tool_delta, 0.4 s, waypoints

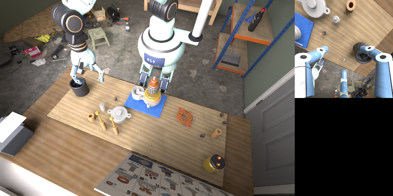R -236 487 453, 0 100 -1, -94 1 35, 89, tips 0 -52 147, 45 26 147, -46 27 146. Base. Camera 1438, 3 82 57, 100 -4 0

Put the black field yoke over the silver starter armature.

R516591542499499500501t500500500i500500500m500500500
